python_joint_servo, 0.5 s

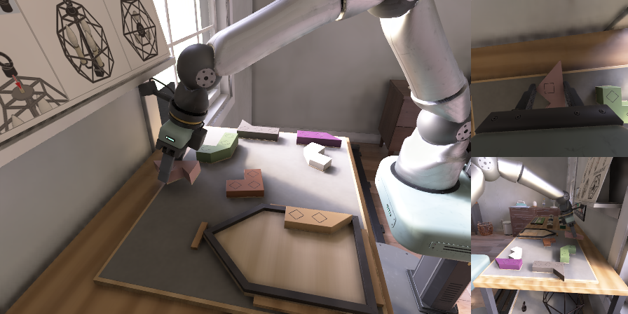R joints -29 35 0 79 -13 47 36, 645 286 70, 38 2 -93, -1 -100 -3, 55. Torso joints 345. Base. Camera 394 724 392, 21 -83 -53, -97 -23 -2
arm.servo_j([-0.500, 0.606, -0.006, 1.376, -0.218, 0.822, 0.634])
arm.gripper.move(0.055)
torso.move(0.345)
base.move(0.000, 0.000, 0.000)

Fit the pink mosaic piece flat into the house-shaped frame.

arm.servo_j([-0.359, 0.510, 0.253, 1.523, -0.202, 0.752, -0.004])
arm.gripper.move(0.047)
